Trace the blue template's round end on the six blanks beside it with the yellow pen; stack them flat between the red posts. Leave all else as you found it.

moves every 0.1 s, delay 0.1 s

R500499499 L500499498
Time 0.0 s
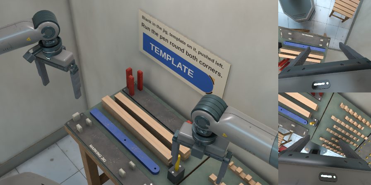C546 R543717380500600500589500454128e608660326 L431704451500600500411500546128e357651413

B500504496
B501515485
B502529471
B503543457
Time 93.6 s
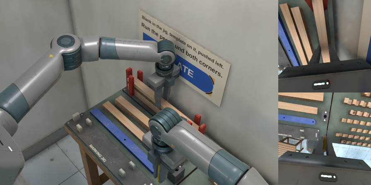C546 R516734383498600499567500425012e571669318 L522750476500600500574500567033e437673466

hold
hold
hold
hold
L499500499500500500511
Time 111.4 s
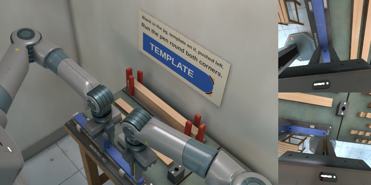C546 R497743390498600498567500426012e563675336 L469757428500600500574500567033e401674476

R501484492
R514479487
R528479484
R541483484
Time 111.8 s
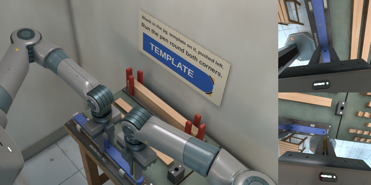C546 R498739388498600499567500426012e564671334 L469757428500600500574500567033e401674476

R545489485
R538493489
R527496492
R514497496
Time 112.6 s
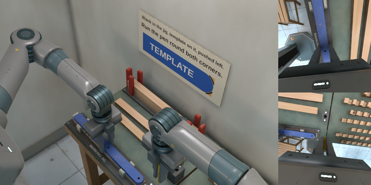C546 R516734383498600499567500425012e571670318 L469757428500600500574500567033e401674476

L500495499
L500491499
L500487499
L500480499
L501476500e500484499
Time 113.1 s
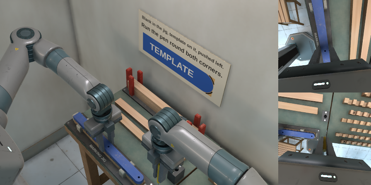C546 R516734383498600499567500425012e571670318 L469755428500600500574500567033e401673476

L509479508
L519485517
L530495527
L535504533
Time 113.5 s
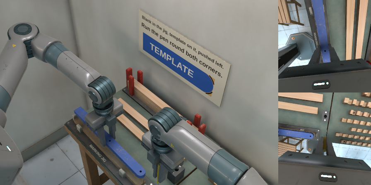C546 R516734383498600499567500425012e571669318 L471749430500600500574500567033e401668476

L530519528
L521532519
L511536510e510520499
L505533503e508517499
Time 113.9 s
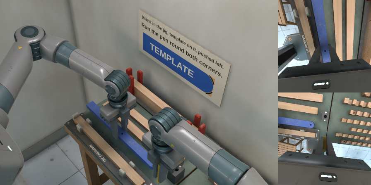C546 R516734383498600499567500425012e571669318 L482754441499600499574501567033e406672475

L501523501e506511499
L500514499
L499507499
hold
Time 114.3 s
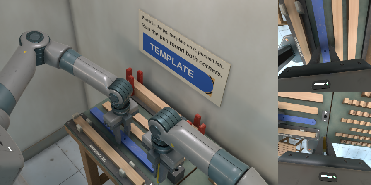C546 R516734383498600499567500425012e571669318 L483763442500600500574500567033e407676475

hold
hold
R500499499 L500499499500500500511
hold
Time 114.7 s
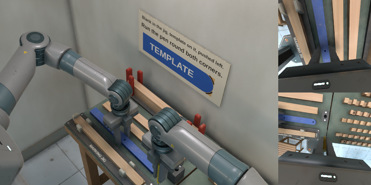C546 R516734383498600499567500425012e571669318 L483764442500600500574500567033e407677475

hold
hold
L499495499
L499488499
L496478496
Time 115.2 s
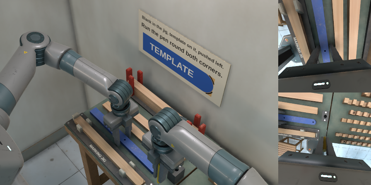C546 R516734383498600499567500425012e571669318 L483764442500600500574500567044e408677475

L489470489
L478471479
L467481469
L464497466e488498502
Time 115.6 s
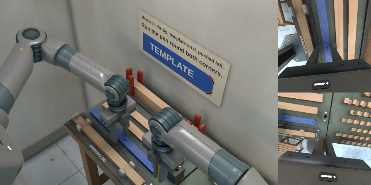C546 R516734383498600499567500425012e571669318 L480756439500600500574500567044e405673476

L469511471
L480519480
L489520490
L496516496
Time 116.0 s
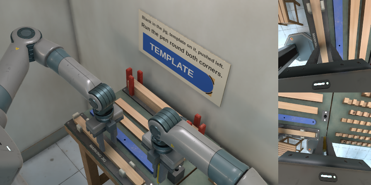C546 R516734383498600499567500425012e571669318 L469758429500600501574500567044e401674476

hold
hold
hold
L499499499500500500460
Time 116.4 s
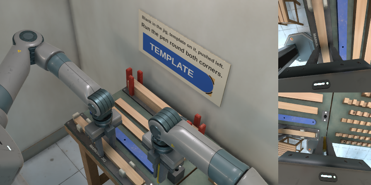C546 R516734383498600499567500425012e571669318 L469762428500600500574500567044e401676476

L499499499500500500460
L499499499500500500460
L500499499500500500490
L500499499500500500490
L500499499500500500490
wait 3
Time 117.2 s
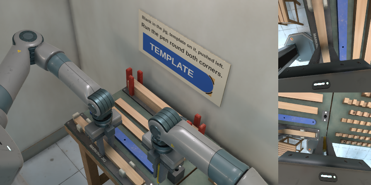C546 R516734383498600499567500425012e571669318 L468762428500600500574500567033e401676476

hold
L500497499
L500494498
L500489498
L500483498
L499476499
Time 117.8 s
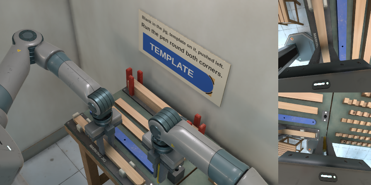C546 R516734383498600499567500425012e571669318 L469760428500600500574500567033e401676476

L500468500
L503459502
L508454506e501473497
L521459517e507476496
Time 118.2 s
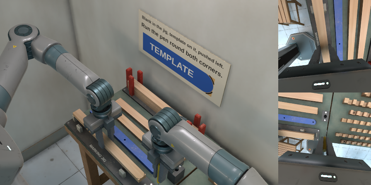C546 R516734383498600499567500425012e571669318 L469749428500600500574500567033e400670476

L534467528e513483496
L544474537e520488495
L548478541
L549480541
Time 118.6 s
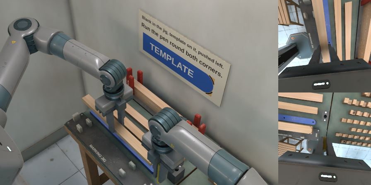C546 R516734383498600499567500425012e571669318 L481738438499600499574501567033e403663475

L549481541
L549483542
L550487542e538496489
L550492543
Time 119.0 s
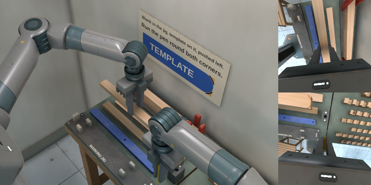C546 R516734383498600499567500425012e571669318 L497731454499600499574501567033e413661473

L550496542
L547500541
L543502537
L533503529
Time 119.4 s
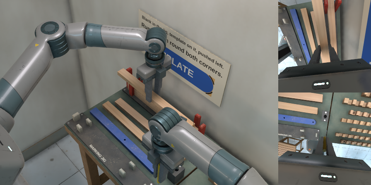C546 R516734383498600499567500425012e571669318 L514730469499600499574502567033e427662469

L523502519
L512501510
hold
hold
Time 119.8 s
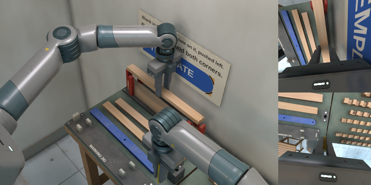C546 R516734383498600499567500426012e571669318 L522731476500600500574501567033e437664465

hold
L499505499e505500498
L499511499e504505499
L499519499e505509499
L498524499
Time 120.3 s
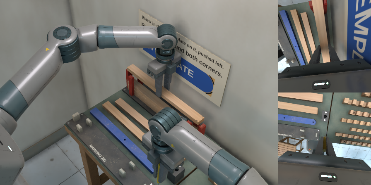C546 R516734383498600499567500425012e571669318 L522733476500600500574500567033e437664465

L498530500
L499532500
L499527499
L499518499
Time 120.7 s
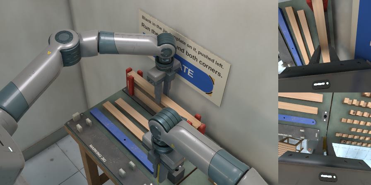C546 R516734383498600499567500425012e571670318 L522743476500600500574500567033e437669465

L499508499
hold
L499499499
hold
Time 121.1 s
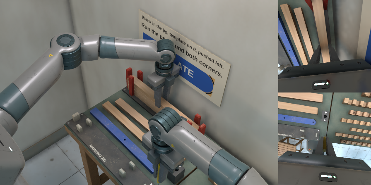C546 R516734383498600499567500425012e571670318 L522748476500600500574500567033e437672466

hold
L499499499500499500511
hold
hold
hold
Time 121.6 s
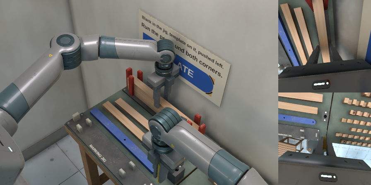C546 R516734383498600499567500425012e571670318 L522748476500600500574500568044e437672466

L500495499
L500487499
L495478495
L486471488
L474473477e478481509
